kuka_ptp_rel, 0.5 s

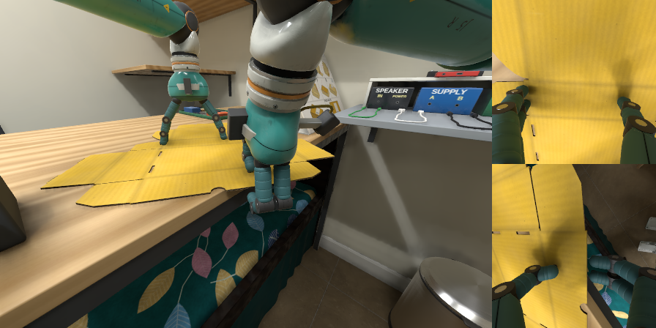R joints 87 46 -69 130 -129 95 92, 424 -53 832, 40 6 -92, -91 -12 -40, 40, tips 0 -29 129, 12 28 130, -12 28 130. L joints 110 28 -83 43 -82 86 -44, 638 68 856, -5 0 -100, 13 -99 0, 126, tips 0 75 145, 12 -75 146, -12 -74 147. Torso joints 415. Base. Head -7 25. Camera 191 -11 978, 90 -11 -42, -12 -99 0

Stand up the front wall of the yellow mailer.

R: PTP_REL {A1 2.39, A2 0.54, A3 1.60, A4 -2.68, A5 -1.98, A6 -0.96, A7 -2.79}
R: GRIP(40.3)
L: PTP_REL {A1 0.01, A2 -0.05, A3 0.01, A4 -0.12, A5 0.00, A6 0.02, A7 -0.07}
L: GRIP(117.8)
L: SET_index({index_x 0.0, index_y 1.0, index_z 0.1})
